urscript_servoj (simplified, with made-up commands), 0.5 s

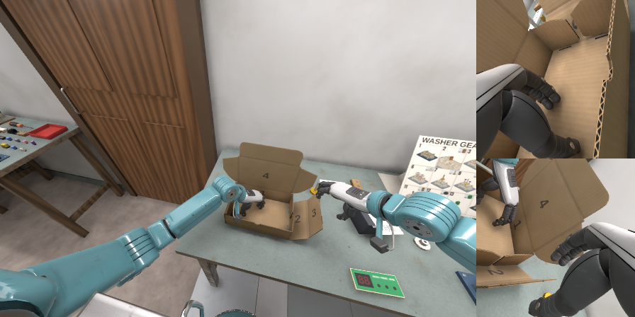R joints 39 59 -48 121 48 -48 9, 468 -197 179, 25 3 -97, 69 70 20, 64, tips 15 6 125, 21 84 126, 4 87 126. L joints 31 13 -40 83 34 -59 -13, 490 44 17, 0 0 -100, -67 74 -1, 59, tips 15 -10 124, 21 -84 125, 4 -83 125. Torso joints 370. Base. Head 13 42. Camera 127 19 632, 72 17 -67, 23 -97 0
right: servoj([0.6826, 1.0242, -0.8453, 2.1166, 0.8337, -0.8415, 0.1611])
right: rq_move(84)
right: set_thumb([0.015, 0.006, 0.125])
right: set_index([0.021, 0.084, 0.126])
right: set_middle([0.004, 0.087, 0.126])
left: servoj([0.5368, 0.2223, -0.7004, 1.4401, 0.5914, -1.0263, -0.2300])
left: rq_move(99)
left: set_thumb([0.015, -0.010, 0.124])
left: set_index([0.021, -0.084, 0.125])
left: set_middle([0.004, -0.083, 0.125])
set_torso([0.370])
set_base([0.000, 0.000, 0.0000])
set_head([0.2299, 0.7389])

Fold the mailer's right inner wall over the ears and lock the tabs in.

right: servoj([0.7726, 1.0804, -0.9407, 1.8467, 1.5446, -0.6252, -0.7803])
right: rq_move(137)
right: set_thumb([0.015, 0.020, 0.124])
right: set_index([0.021, 0.075, 0.125])
right: set_middle([0.004, 0.077, 0.125])
left: servoj([0.5315, 0.2196, -0.7040, 1.4167, 0.5898, -1.0108, -0.2381])
left: rq_move(109)
left: set_thumb([0.017, -0.015, 0.124])
left: set_index([0.021, -0.083, 0.125])
left: set_middle([0.003, -0.086, 0.126])
set_base([0.000, 0.000, 0.0001])
